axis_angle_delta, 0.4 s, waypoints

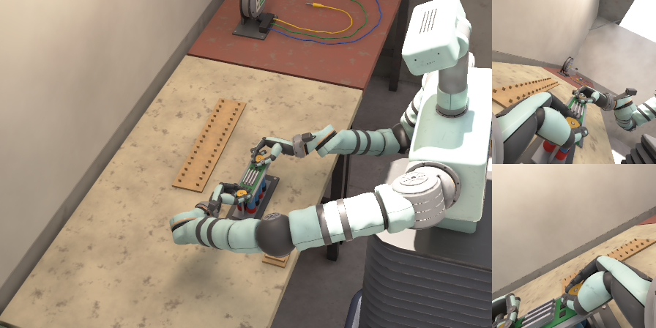R 516 11 97, 52 81 -27, 85 -53 2, 4, tips 13 25 103, 16 38 101, 5 45 59. L 498 123 95, -81 -52 -26, -54 84 0, 0, tips 16 -28 103, 14 -42 102, 6 -37 46. Base. Camera 72 1237 1422, 25 -65 -71, -95 -31 -5

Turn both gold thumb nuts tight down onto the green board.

right position: -0.8 -0.3 0.1; rotation: 0.99 -0.13 -0.11 1.0; gripper: 0.8; thumb: 0.0 -0.4 0.0; index: -0.1 0.3 0.0; middle: 0.0 -0.1 0.0
left position: 0.4 0.4 0.3; rotation: -0.03 0.07 -1.00 0.6; gripper: 0.2; thumb: 0.0 0.3 -0.1; index: 0.0 -0.3 0.0; middle: 0.0 0.0 0.1
base: 0.0 0.0 0.0
